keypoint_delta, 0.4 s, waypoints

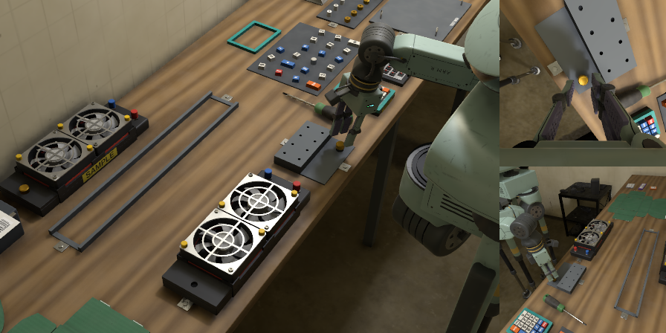R 219 970 1148, -15 99 6, -45 -12 89, 29. Base. Camera 1025, 0 68 73, 100 -1 0

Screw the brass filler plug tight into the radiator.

R490499504540501522491504465 B500500500
